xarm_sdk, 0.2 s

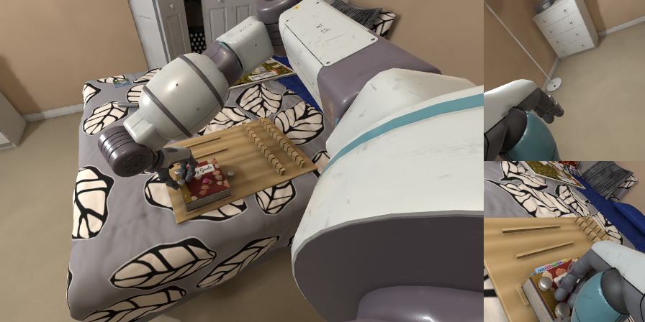R 591 -357 773, -1 -1 -100, -6 -100 1, 23, tips 21 35 153, 34 78 154, 8 78 153. L 788 338 1074, 0 0 -100, -100 0 0, 119, tips 22 14 152, 30 -130 154, 6 -130 154. Base. Head -60 45. Camera 202 -70 1298, 35 -61 -71, -87 -50 0
right.set_servo_cartesian([591.0, -357.4, 773.0, 179.5, 0.6, -3.3])
right.set_gripper_position(164)
right.move_thumb(20.8, 34.7, 153.0)
right.move_index(33.6, 78.3, 154.5)
right.move_middle(8.2, 77.7, 153.4)
left.set_servo_cartesian([788.4, 338.0, 1074.0, 180.0, 0.0, -90.0])
left.set_gripper_position(850)
left.move_thumb(21.5, 13.7, 151.9)
left.move_index(29.9, -129.6, 153.6)
left.move_middle(5.8, -130.1, 154.5)
base.move(0.0, 0.0, 0.0)
head.move(-60.1, 44.9)

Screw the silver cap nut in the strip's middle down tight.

right.set_servo_cartesian([590.1, -357.9, 772.0, 179.5, 0.6, -0.8])
right.set_gripper_position(195)
right.move_thumb(20.6, 34.4, 153.0)
right.move_index(33.6, 80.7, 154.5)
right.move_middle(9.2, 81.7, 154.4)
left.set_servo_cartesian([788.5, 338.3, 1074.2, 180.0, 0.0, -90.0])
base.move(-0.2, -0.1, 0.0)
head.move(-59.9, 45.0)
